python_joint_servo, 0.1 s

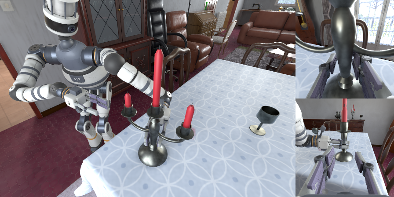R joints 92 -4 106 90 -156 -27 39, 435 304 913, 34 94 -8, 94 -34 0, 46. L joints 134 21 -56 91 -38 99 -132, 521 530 855, 98 -14 -13, -15 -99 -1, 35. Torso joints 354. Camera 854 547 1278, -81 -9 -58, -12 99 0
right.servo_j([1.605, -0.073, 1.845, 1.569, -2.722, -0.470, 0.687])
right.gripper.move(0.046)
left.servo_j([2.338, 0.365, -0.985, 1.596, -0.666, 1.729, -2.300])
left.gripper.move(0.035)
torso.move(0.354)

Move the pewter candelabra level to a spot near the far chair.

right.servo_j([1.605, -0.074, 1.845, 1.569, -2.722, -0.469, 0.687])
left.servo_j([2.336, 0.375, -0.991, 1.569, -0.667, 1.705, -2.277])
left.gripper.move(0.000)
